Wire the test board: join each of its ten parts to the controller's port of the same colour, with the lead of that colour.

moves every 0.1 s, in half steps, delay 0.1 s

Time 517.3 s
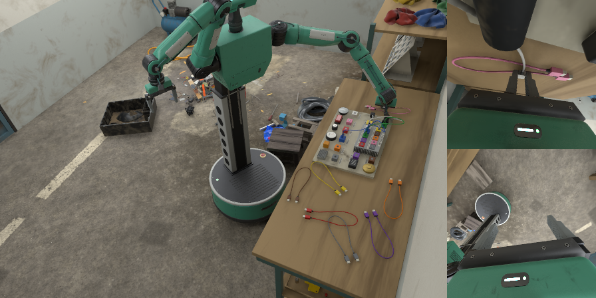C543 R398746590500600500414500449110e470655636 L701869701524581554409499542015e640763725

hold
hold
L498476501494496501500
L498450501488492503500
L497420504481488507500
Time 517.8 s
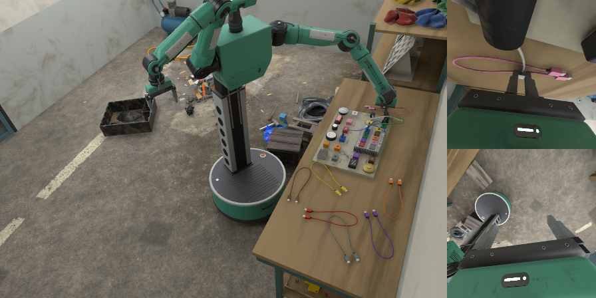C543 R398746590500600500414500449110e470655636 L701868701523582553409500541015e641762726

L491400504474484510500
L476388500466472512500e502440588
L458388496459460511500
L435410489457448507500
L418438486458442505500
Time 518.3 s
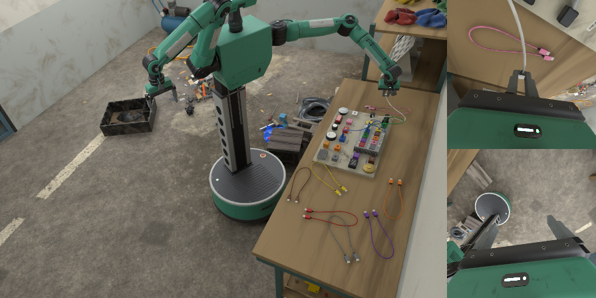C543 R398746590500600500414500449110e470655636 L697843700508594532402501521015e641747749

L407456482461440501500
L406462480463438498500
L405462481463438493500
L406462480464440489500
L406464479465440483500
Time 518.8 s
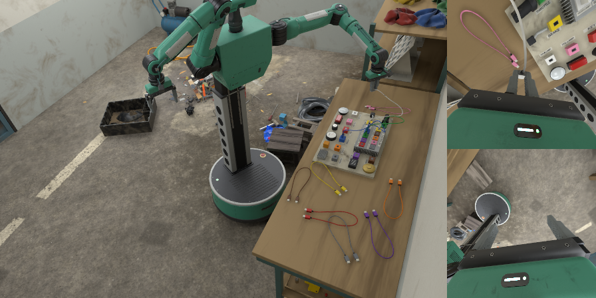C543 R398746590500600500414500449110e470655635 L675830696502600498406501467015e633744776

L406466479465438479500
L413478480467442473500e465504548
L423494482468446471500e480506527
Re503504501 L446526484470458465500e495506504
L466554490471472463500e512502479
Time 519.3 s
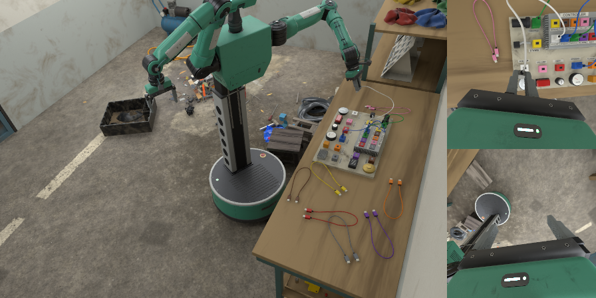C543 R398746590500600500414500449110e471656636 L652824691531592476436502423015e624745792

L481570493473482462500
L492580497475488461500
L498582496477492462500
L498570496481496469500
L497548499485496478500
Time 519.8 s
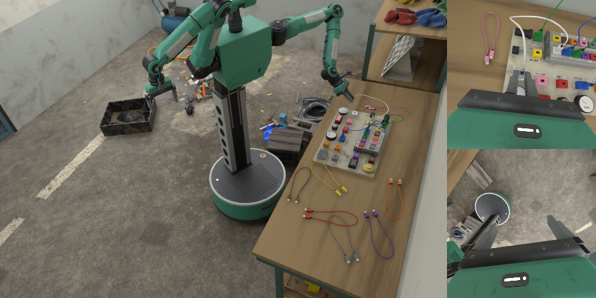C543 R398746590500600500414500449110e471655636 L647843689563569464450501413015e631747779

L497522499492498488500
hold
hold
hold
hold
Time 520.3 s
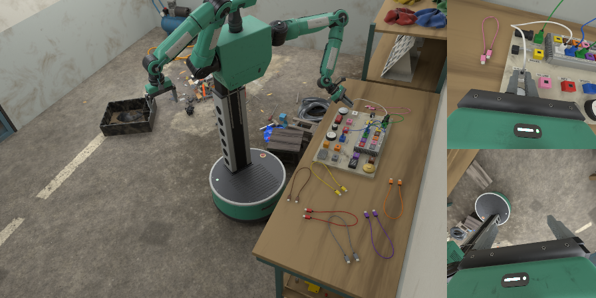C543 R398746590500600500414500448110e471655636 L647850689570559461451501413015e635751771

hold
hold
hold
hold
L496500502
L498514501e499514498
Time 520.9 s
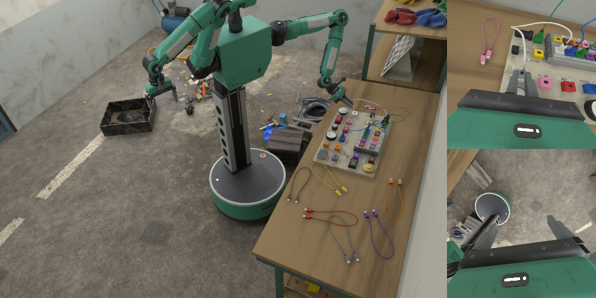C543 R398746590500600500414500448110e471655636 L647850689570559461451501413015e635751771

L500526500
L507522497
L515508489
L514500491
L509496496
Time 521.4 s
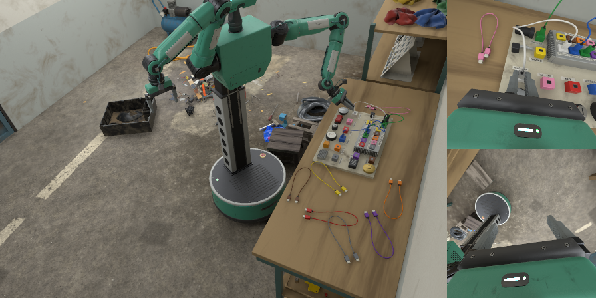C543 R398746590500600500414500449110e471655636 L649854688570559461451500413015e636754769

L504496498
L500500500
L498508501
L496514502
hold
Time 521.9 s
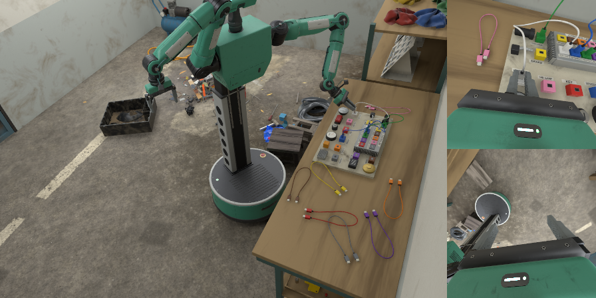C543 R398746590500600500414500449110e471655636 L651855687570559461451500413015e636755768

hold
hold
hold
hold
L497512499
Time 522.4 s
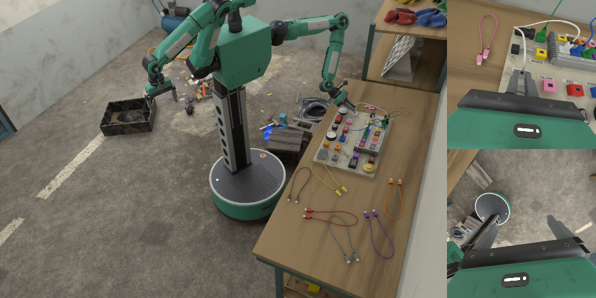C543 R398746590500600500414500448110e471655635 L651855687571558461451501413015e636755767

L497518499
L497524499
L498528501
hold
hold
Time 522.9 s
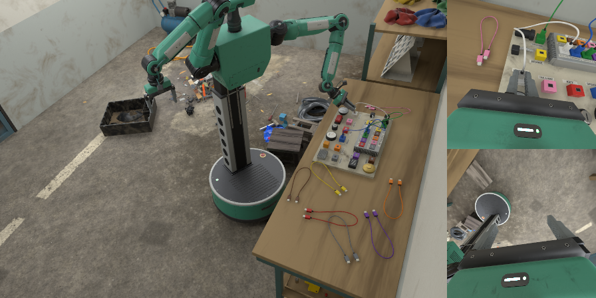C543 R397747590500600500414500448110e471655635 L650855687573556460452501412015e636756766

hold
L498510501
L498496501
L496492500
L492492502
hold
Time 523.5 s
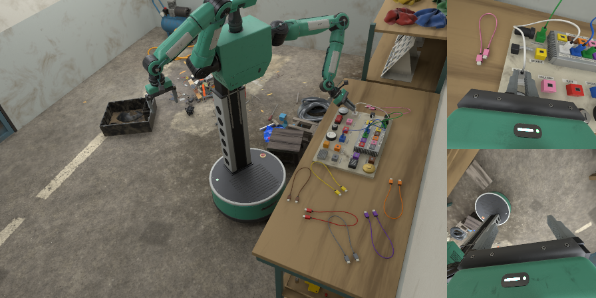C543 R399746589500600500414500449110e471655635 L651855687570560461451501413015e636755768

L493498503
L496506502
L500514500
L500510500
hold
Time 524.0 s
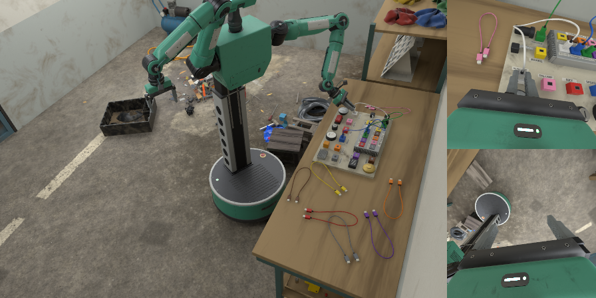C543 R398746590500600500414500448110e471655636 L650855687571559461451501413015e636755768

hold
hold
L501502502
L501494502
L504492498
L507492497
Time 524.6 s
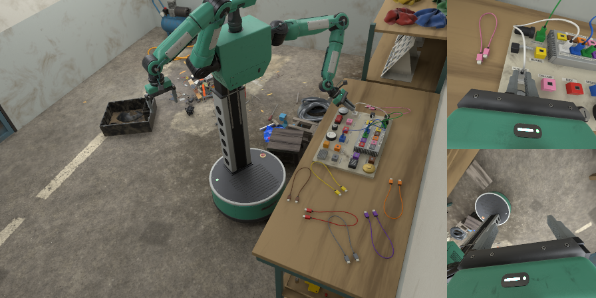C543 R398746590500600500414500449110e471655635 L650855687570559461451501413015e636755768

L504496498
L500500500
L497506499
L497512499
hold
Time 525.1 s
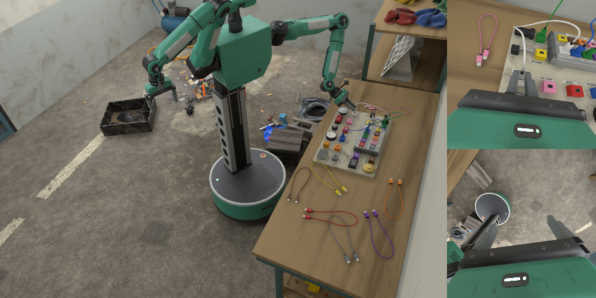C543 R398746590500600500414500449110e471655636 L651855687570559461451501413015e636755768

L498506501
hold
hold
L498508501
L498514501
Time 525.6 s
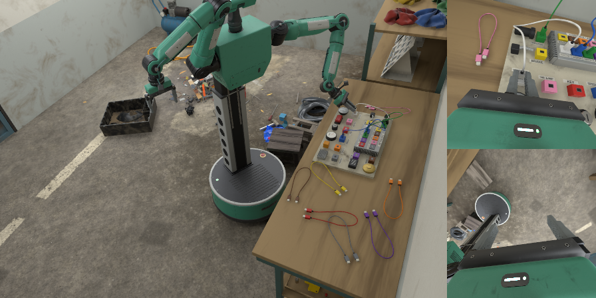C543 R398746590500600500414500449110e471655636 L651856687571559461451501413015e636756767

L498520501
L498524501
hold
hold
L501522502
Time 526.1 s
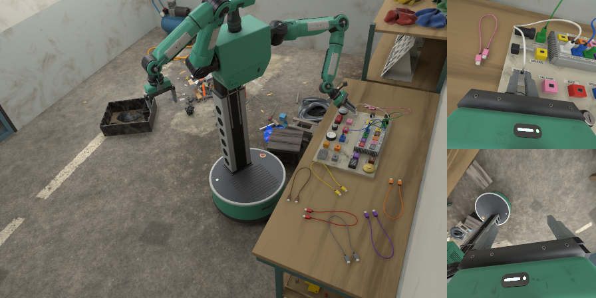C543 R398747590500600500414500448110e471655635 L651857687572557461452501412015e636757766

hold
L499516503
L499514503
L499504503
L499496503502502504510
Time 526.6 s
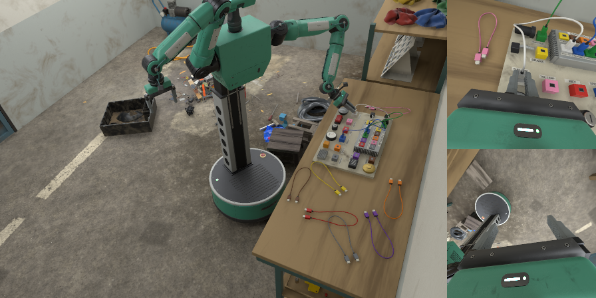C543 R398747590500600500414500449110e471655635 L651858686571558461451501413015e636757766

L498492501501500502509
L498492501
hold
hold
L496496500
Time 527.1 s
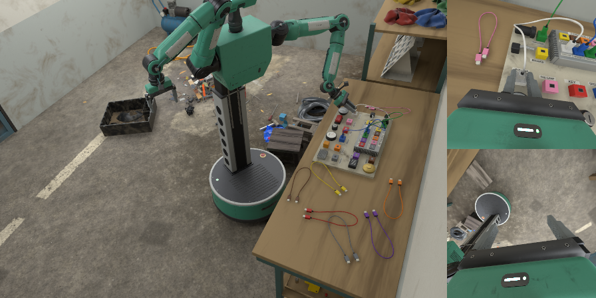C543 R398746590500600500414500449110e471655636 L651857687571559461451501413024e636756767

L495494503
L484486508
L474474515
L467444518501500502500
L467414518503500505500
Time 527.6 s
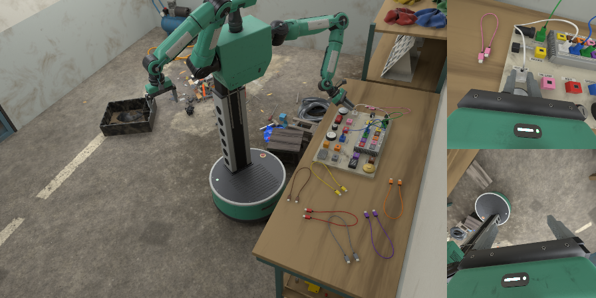C543 R399746590500600500414500448110e471655636 L648853689571559461451501413024e635755769

L477394513510498515500
L488388508516498530500
L504400509521496539500
L527428518521494543500e464480555
L546450527522492547500e475494536
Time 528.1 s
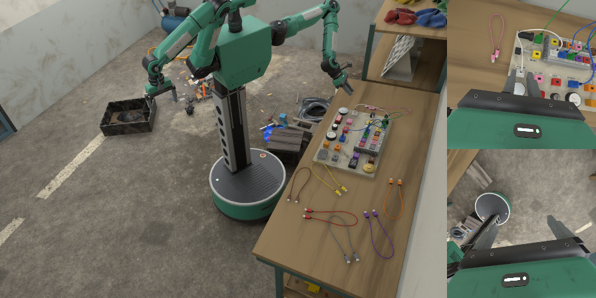C543 R398746590500600500414500449110e471655636 L646827692556578472454501411024e626743788

L570480540521490548500e490500516
L593514555521488548500e505504493
L600550561519488544500
L595572555518488542500
L570596540515490535500
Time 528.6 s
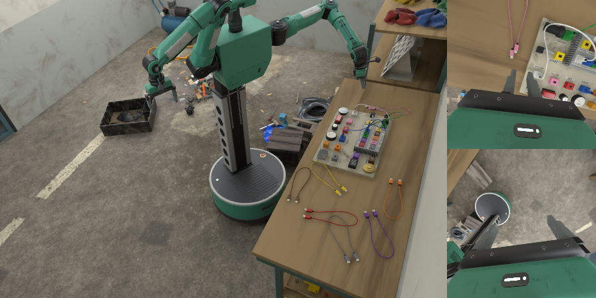C543 R398746590500600500414500448110e471655635 L668830704520598492463500407024e624742791

L541616525509492524500
L516618515505496515500
L502608508504498509500
L497586504503498505500
L496564500502498504500
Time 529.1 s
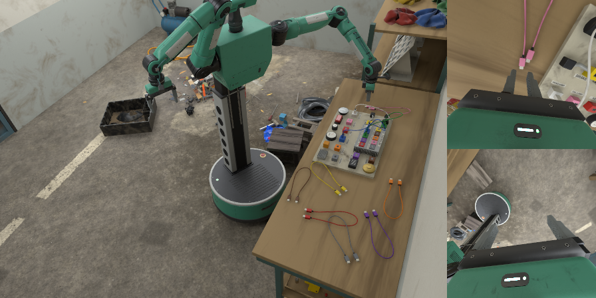C543 R398746590500600500414500448110e470655635 L676859709501600500468501405024e634748774

L496538502
hold
hold
hold
L497512499500498500500
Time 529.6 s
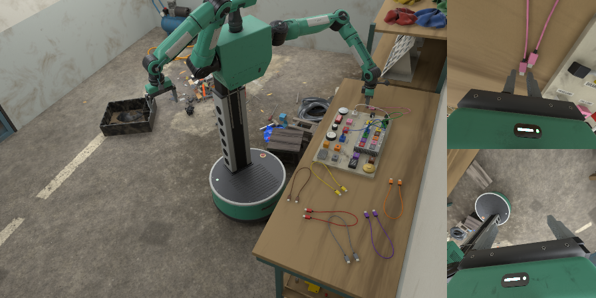C543 R398746590500600500414500448110e470655635 L676866710500600501468501405024e636751769

L499526498500496500500
L498528501
L498518501500498500500
L498508501
hold
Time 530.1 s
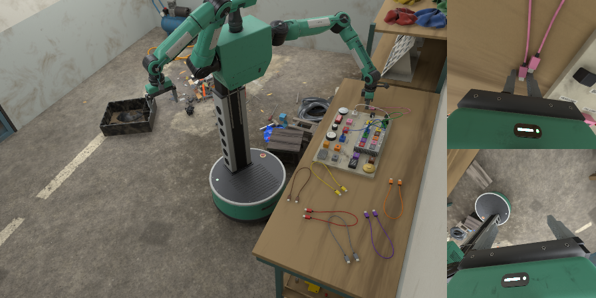C543 R399746590500600500414500448110e471655635 L677872709499600501470501404024e637754766

hold
L496498502500500500476
hold
hold
hold
hold
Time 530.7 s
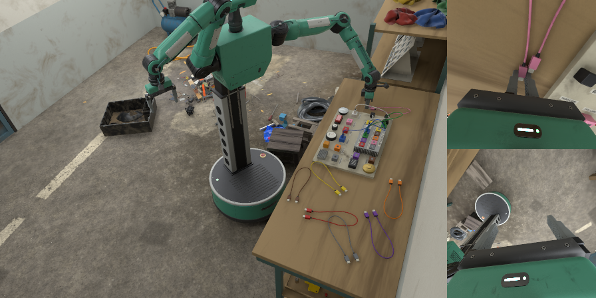C543 R398746590500600500414500448110e471655635 L677872710500600501470501404015e637754766

hold
L496484500500502500500
L491470504500504500500
L472470525499504498500
L448482545
L430492558
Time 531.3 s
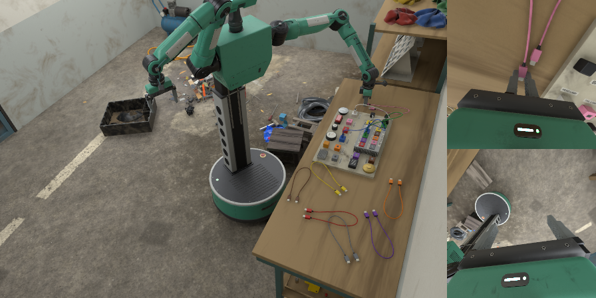C543 R399746590500600500414500448110e470655635 L673868713500600501468501405015e635751770

L426496559
L436502553501500502500
L450508539
L470518521
L488522508500500500513
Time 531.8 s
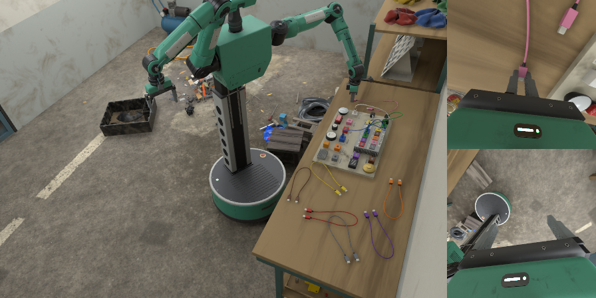C543 R398746590500600500414500449110e470655635 L657869725500600501468501405015e630746782

L496514502
hold
hold
L498496501502500504500
L503496501509500523500
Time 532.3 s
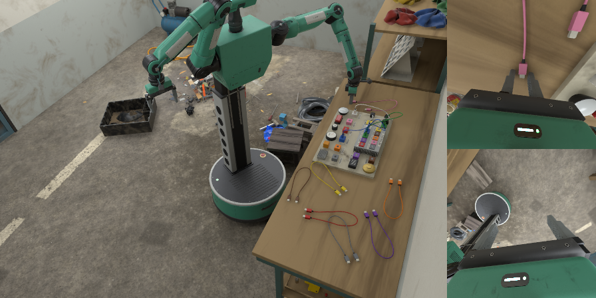C543 R398746590500600500414500448110e471655635 L657871726499600501468501405028e630746782

L504492500514500544500
L505490497517500554500
L505490496518500556500e532536418
L503490496520500557500
L505486496520500555500
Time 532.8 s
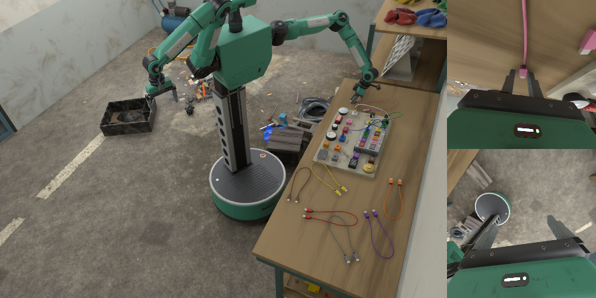C543 R399746590500600500414500448110e471655635 L659870726459590515468501405028e635753769

L502490499520500555500
L504490498516500552500
L502492499512500534500
hold
L497496504
